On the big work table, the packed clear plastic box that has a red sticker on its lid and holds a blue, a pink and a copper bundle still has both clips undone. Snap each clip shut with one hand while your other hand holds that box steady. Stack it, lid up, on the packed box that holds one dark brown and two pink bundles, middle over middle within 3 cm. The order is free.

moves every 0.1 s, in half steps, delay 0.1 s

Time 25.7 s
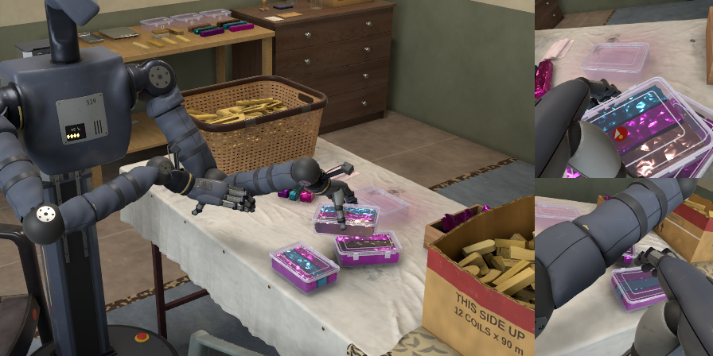C525 R470719674527590534596476488096t515468610i521626610m504627612r487627608l470622587e373692607 L554728684539592493470506405096t516513622i521389621m504392625r487393621l472391599e462713702

L547496483500464500500e565432461
L545498487500466500500e558426458
L533514488500478500500l500504503e540440468
R498498499 L523530493498490499500
L511534496
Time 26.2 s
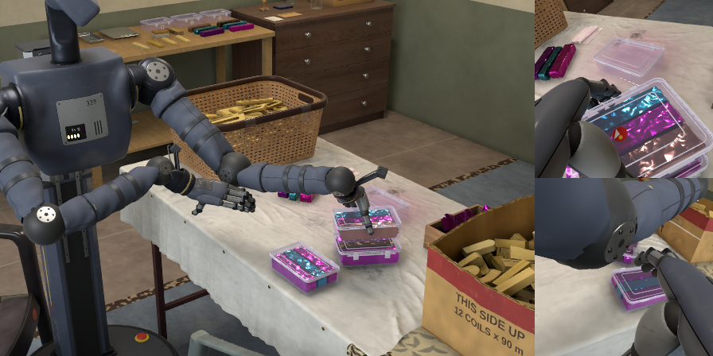C525 R470719674527590534596476488096t515468610i521626610m504627612r487627608l470622587e373692607 L566730681539592506500507400096t515513622i521390621m505392625r488393621l473390599e477695690

L503524499
L498512499
hold
Lm501512501l499504503
hold
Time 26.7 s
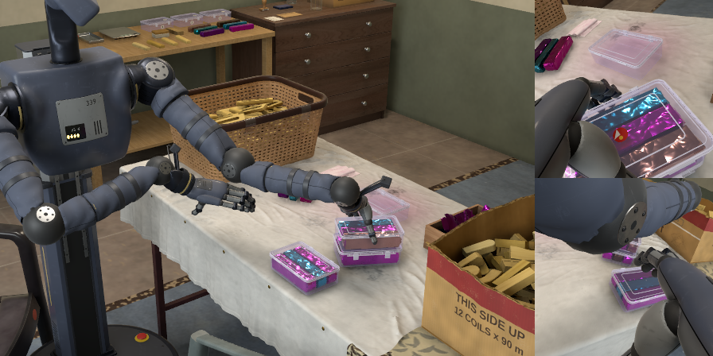C525 R470719674527590534596476488096t515468610i521626610m504627612r487627608l470622587e373692607 L568735680539592506501506400096t515514622i521391622m505392626r488394621l473391599e478693689

L498502499500500500500t497489502i500508502m501509501r500507502l499503502
L498500499t499496501i500503501m501503501r500502501l500501501
L500500500t500501500i500499500m500499500r500499500l500499499
Lt499502499i500498499m500498499r500498499l499496497
Lt499503498i500497498m500497498r500497499l500496497
Lt500503498i500496497m500496497r500496498l500497498
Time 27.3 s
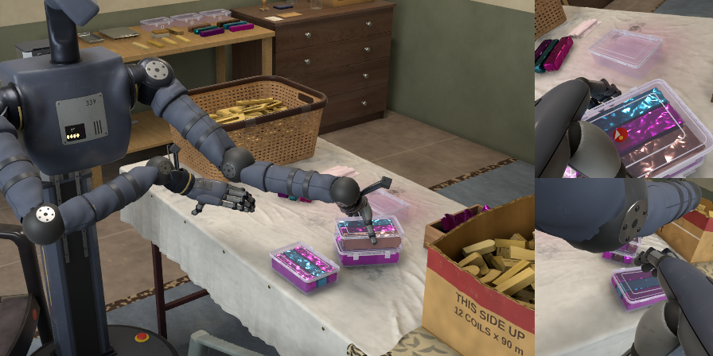C525 R470719674527590534596476488096t515468610i521626610m504627612r487627608l470622587e373692607 L568735680539592506501506400096t515517621i521389621m504390625r488391621l473389597e478693689

Lt500509495i500488491m500488491r500490493l499491491
Lt501514491i500486490m500485488r500486490l498492493
Lt502512492i500491493m500489491l498493493
Lt498506495m500494495r500491494l499496496
Lt499502498i500499500m500498498r500495496
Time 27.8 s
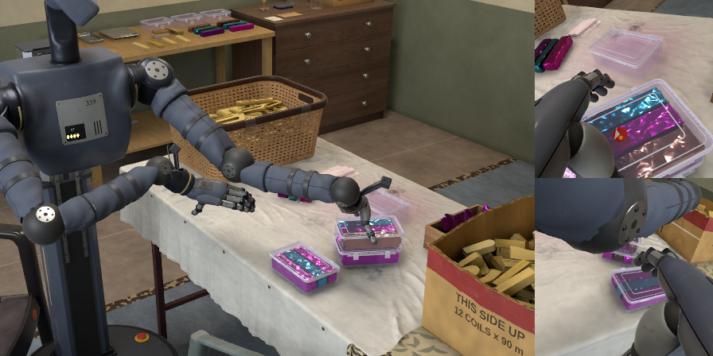C525 R470719674527590534596476488096t515468610i521626610m504627612r487627608l470622587e373692607 L568736680539592506501506400096t516532612i521375610m504375613r488376611l471380589e478693689

Lt499501499
Lr500499499
hold
L500498500l500500501
hold
L500496500
L497484501
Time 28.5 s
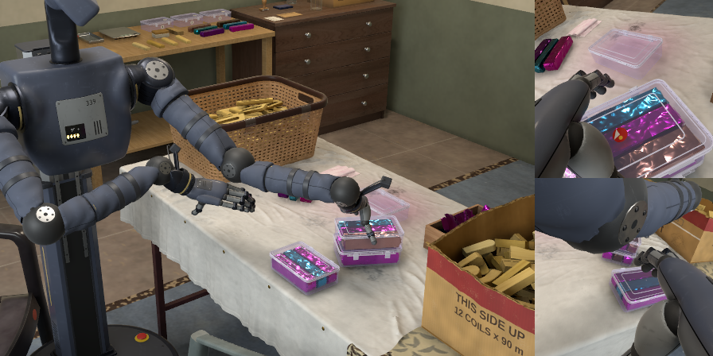C525 R470719674527590534596476488096t515468610i521626610m504627612r487627608l470622587e373692607 L568735680539592506501506400096t515533610i521374611m504373612r488373608l471379588e478693689

L497468501
L490452502498500499500
L482440505496502500500
L465434511491504500500
L450434515486506498500e463544510
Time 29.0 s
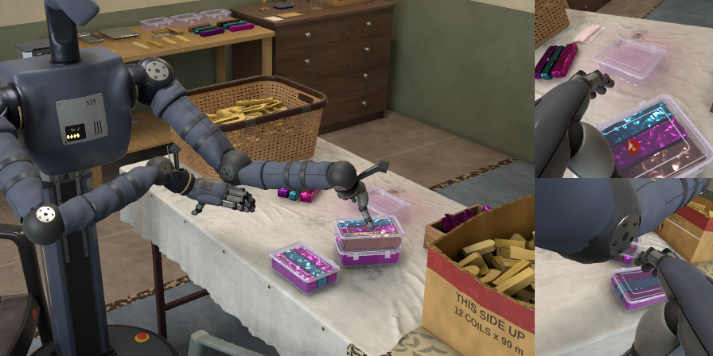C525 R470719674527590534596476488096t515468610i521626610m504627612r487627608l470622587e373692607 L565724681539592503500504400096t515533610i521374611m504373612r488373608l471379588e477695690

L442438518484508497500e452542494
L445444520486506498500e459530489
L459456515489504500500e475518493
L472472509494502499500e482508490
L487486505e489502491
